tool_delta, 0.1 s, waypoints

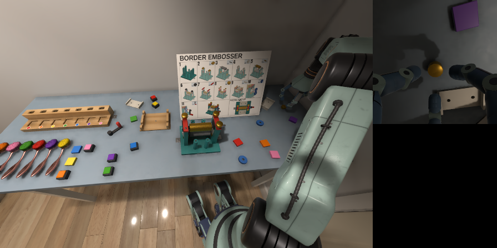R 544 456 495, 0 100 0, -100 0 -8, 42, tips 0 -29 147, 26 15 147, -26 15 147. Base. Camera 507, 0 80 60, 100 0 0

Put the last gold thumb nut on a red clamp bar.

R501499527500499500501t500501500i500500500m499500500 B500500500
